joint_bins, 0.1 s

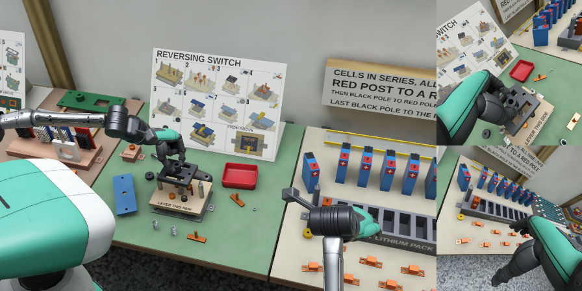R joints 73 65 -39 109 -114 89 -147, 535 -308 1069, 0 0 -100, 100 0 0, 96, tips 15 -12 123, 21 106 124, 4 106 125, -13 107 122, -28 104 102. L joints 127 69 -114 122 77 -54 63, 504 180 1002, -1 -28 -96, -100 1 1, 6, tips 15 -31 124, 15 -61 126, 7 -44 63, -10 -42 56, -21 -42 51. Torso joints 226. Base. Camera -41 -550 1926, 50 52 -69, 68 -73 -5

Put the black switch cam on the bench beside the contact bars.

128 128 128 128 128 128 128 255 128 128 128 128 128 128 128 128 128 128 128 128 128 128 128 129 124 131 126 132 126 127 0 128 128 128 128 128 128 128 128 128 128 128 128 128 128 128 128 128 128 128
